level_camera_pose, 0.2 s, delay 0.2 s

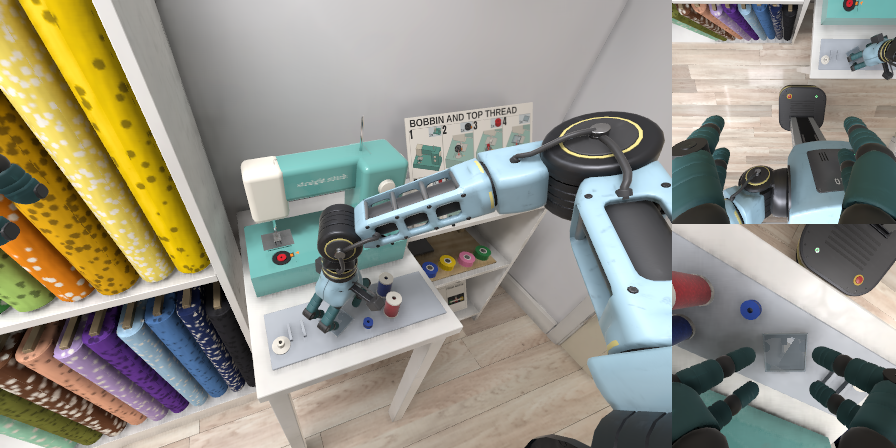R 6 515 307, 0 100 1, -66 0 -75, 47, tips 18 -32 116, 19 32 116, -19 32 116, -19 -32 116. L -242 93 100, 0 100 0, 95 0 31, 112, tips 19 66 131, 19 -66 131, -19 -66 131, -19 66 131. Base. Head -18 42. Camera 560, 0 67 74, 100 0 0
R501629327500600501434500425047t500500500i500500500m500500500r500500500 L439523275500600500595500531112t500500500i500500500m500500500r500500500 B500500500 E500500

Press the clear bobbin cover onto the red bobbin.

R501633327501600500434500425047 L440523275
